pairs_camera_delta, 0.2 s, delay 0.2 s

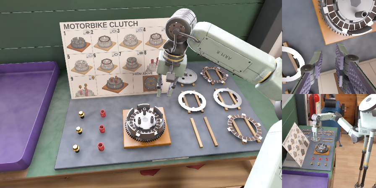R 84 -10 663, -8 69 72, -98 -17 6, 22. Camera 590, 0 -69 -72

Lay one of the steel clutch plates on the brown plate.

position x=+69 y=-6 z=+52 rotation rx=+0.1 ry=-1.5 rz=-7.7
